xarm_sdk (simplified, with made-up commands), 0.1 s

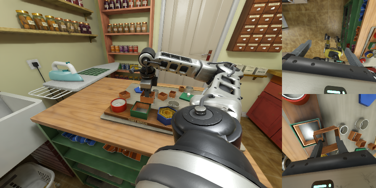R 280 -483 127, 6 -25 -97, 25 -93 26, 44. L 366 170 456, 0 0 -100, 0 -100 0, 110. Base. Head -59 30. Camera 86 -78 386, 44 -75 -49, -86 -51 0
right.set_servo_cartesian([280.5, -483.0, 126.7, 164.9, 0.2, 14.9])
right.set_gripper_position(337)
left.set_servo_cartesian([365.7, 169.8, 456.1, 179.9, -0.2, 0.1])
left.set_gripper_position(850)
base.move(0.0, 0.0, 0.0)
head.move(-59.2, 29.6)

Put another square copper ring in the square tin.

right.set_servo_cartesian([289.4, -439.4, 126.7, 165.0, -0.2, 12.9])
right.set_gripper_position(346)
left.set_servo_cartesian([366.1, 169.5, 455.9, 179.9, -0.1, 0.1])
